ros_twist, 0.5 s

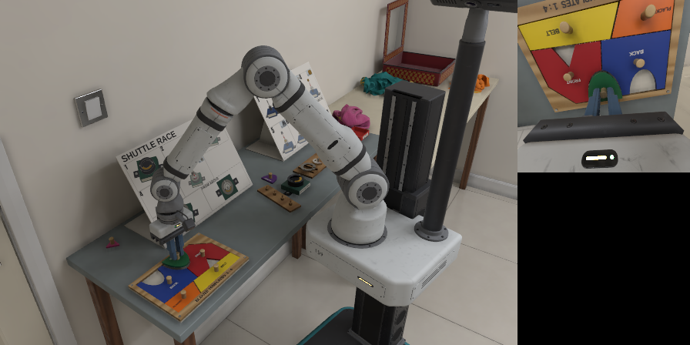R 472 -298 43, 1 0 -100, 100 9 1, 13. Base. Camera 906 549 844, -57 -64 -51, -74 67 -3

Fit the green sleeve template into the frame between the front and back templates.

twist: {linear: {x: -0.001, y: 0.000, z: -0.012}, angular: {x: 0.00, y: 0.00, z: 0.00}}
gripper: {position: 0.007}
cmd_vel: {linear: {x: 0.000, y: 0.000}, angular: {z: 0.000}}
